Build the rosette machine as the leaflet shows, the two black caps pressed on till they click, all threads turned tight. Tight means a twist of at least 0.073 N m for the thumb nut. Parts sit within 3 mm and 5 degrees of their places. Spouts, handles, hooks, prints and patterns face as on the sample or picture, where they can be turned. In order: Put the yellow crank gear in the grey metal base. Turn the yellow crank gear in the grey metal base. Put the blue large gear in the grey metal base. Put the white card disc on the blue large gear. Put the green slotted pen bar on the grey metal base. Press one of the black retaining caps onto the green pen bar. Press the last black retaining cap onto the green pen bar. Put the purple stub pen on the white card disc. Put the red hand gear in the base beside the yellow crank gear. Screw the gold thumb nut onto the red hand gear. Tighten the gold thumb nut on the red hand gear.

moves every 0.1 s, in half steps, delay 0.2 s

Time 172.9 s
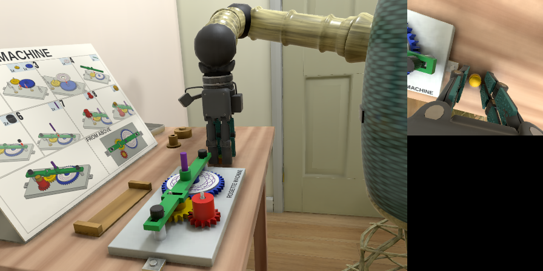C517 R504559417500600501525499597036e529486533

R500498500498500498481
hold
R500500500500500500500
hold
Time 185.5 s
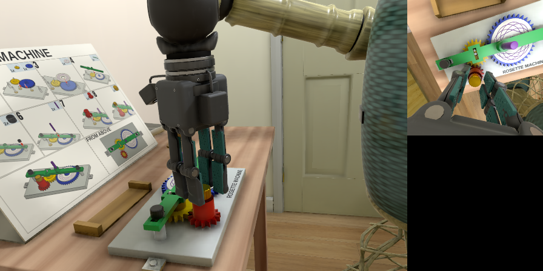C517 R494546352501600500569499572032e506475471

R502500500500400500500e492532500
R500500500500404500500e494526502
R500500500500408500500e494528500
R500500500500424500500
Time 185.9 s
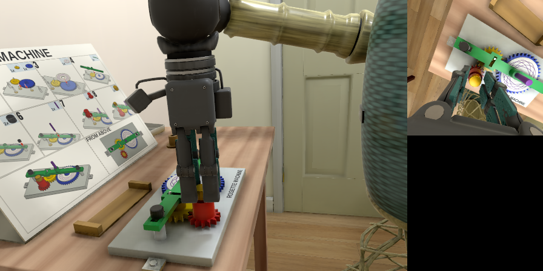C517 R494546352501600500499500600032e504483471

R500500500500442500484e496518500
R500498500500476500500
R500500498500518500500
R500500500500552500500e504482500
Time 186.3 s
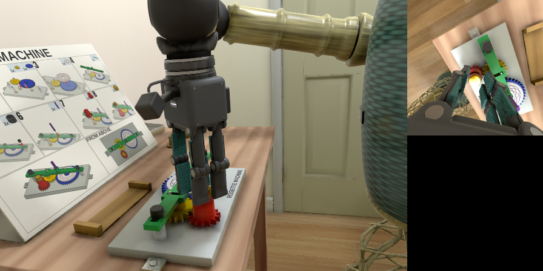C517 R494546352501600500444500583031e503487472

R500500500500576500500e504482500
R500500500500590500492e506474498
R500500500500598500500e508468498
R500500500502602500500e508468496
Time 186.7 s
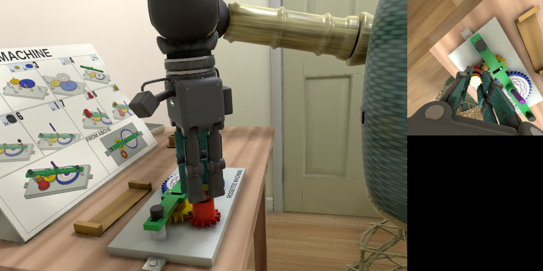C517 R494546352501600500473500596022e503485472

R500502500502602500500e508466496
R500502500500590500500
R500502500500564500500e506478496
R500502500502542500500
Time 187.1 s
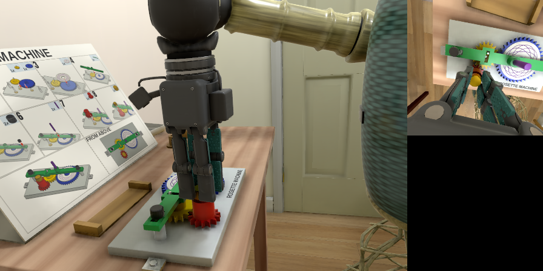C517 R494546352501600500548500588021e505478471

R500502500502534500500
R500502500500534500500e504490498
R500502502500534500500
R500502502500540500500e504488498
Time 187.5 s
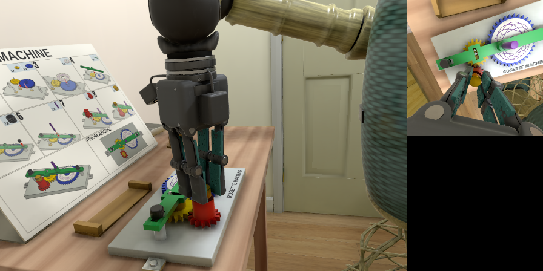C517 R494546352500600500578500563021e506473470

R500502502502564500500
R500502502502590498500e512464491
R500502502500602500500e514462491
R500502502500604500500e515460487
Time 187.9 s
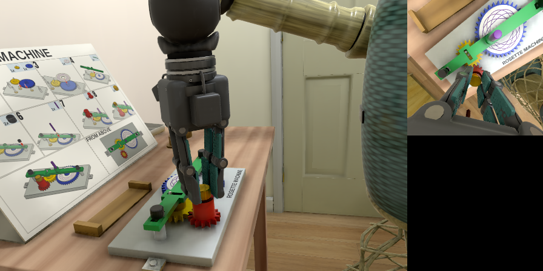C517 R494546352500600500595500531021e508469470

R500502502502604498500
R500502502502604498500e521450483
R500502502502580500500
R500502502502552500500e512476489
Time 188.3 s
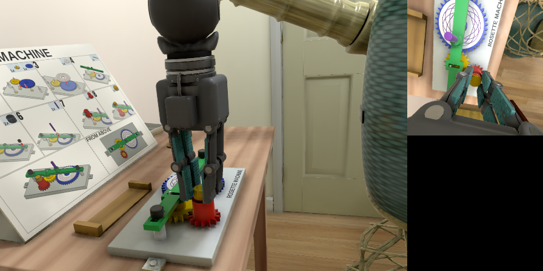C517 R494546352500600500589500454021e511459467

R500502502502538500500
R500502502502536500500
R500502502502536500500e508484492
R500502502502536500500
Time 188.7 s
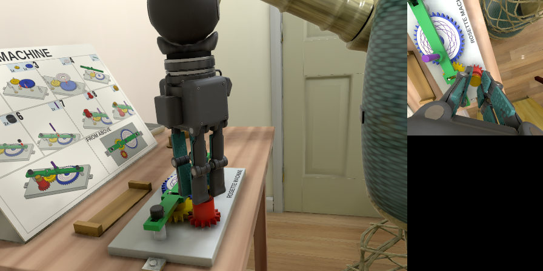C517 R494546352500600500558500419021e514453465

R500504502502558500500
R502504502502590500500e527452475
R502504502502604500500
R500504502502606500500e534446464
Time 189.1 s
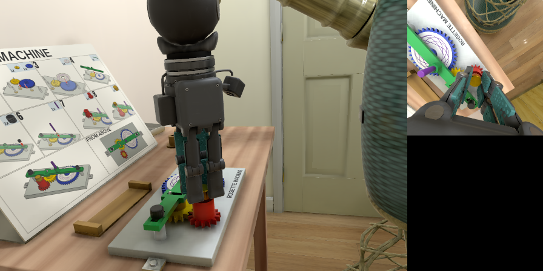C517 R494546352500600500527500404021e517447462

R500504502502584500500
R500504502502554500500
R500504502502540500500
R500504502502536500500e513484485
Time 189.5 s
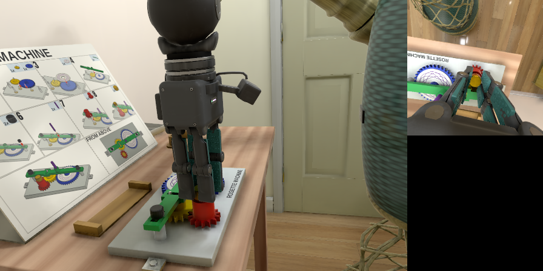C517 R494546352500600500455500411021e524437456

R500504502502534500500
R500504502502536500500
R500504502502554500500e523472473
R500504502502574500500
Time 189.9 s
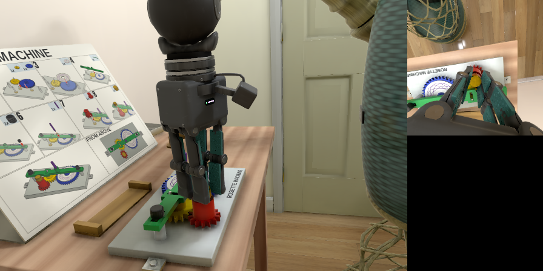C517 R494546352500600500431500428021e528432453

R500504504502570500500e532466461
R500504504502554500500
R500504504502532500500
hold
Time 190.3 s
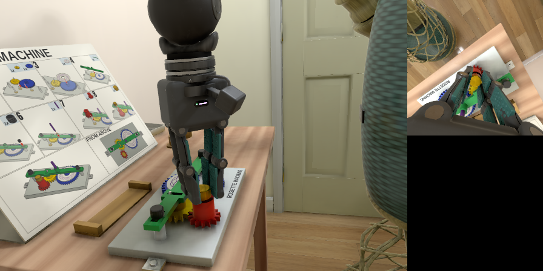C517 R494546352500600499405500467021e534425446

hold
R500500500500500500500
hold
hold
